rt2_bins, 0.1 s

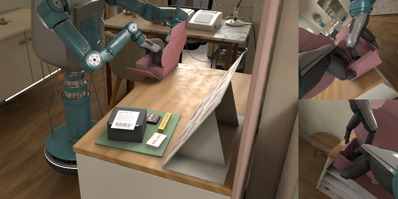R 482 73 837, 6 21 -97, 100 2 7, 35, tips 16 20 125, 21 70 125, 5 70 124. L 552 92 879, 1 -10 -99, -2 99 -10, 36, tips 15 -21 125, 21 -72 125, 4 -72 125. Base. Camera 1072 -1476 1486, -33 82 -47, 93 38 1

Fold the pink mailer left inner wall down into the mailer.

0 128 128 128 128 128 128 167 128 128 128 128 128 128 128 128 128 128 128 122 137 128 128 160 128 128 128 128 128 128 128 128 128 128 128 128
